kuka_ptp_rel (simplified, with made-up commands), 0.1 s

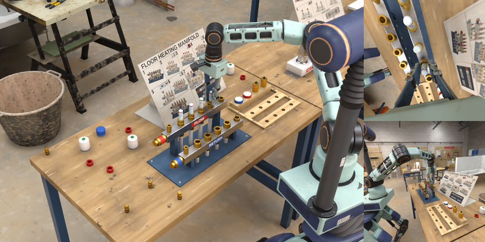R joints 26 59 80 87 -58 83 -49, 543 169 179, 0 0 -100, 96 27 0, 24. Torso joints 324. Base. Camera -743 958 1253, 70 -36 -62, -46 -89 0

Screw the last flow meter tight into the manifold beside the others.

PTP_REL {A1 -0.38, A2 -1.48, A3 -1.79, A4 0.09, A5 1.65, A6 -1.24, A7 11.81}
GRIP(0.8)
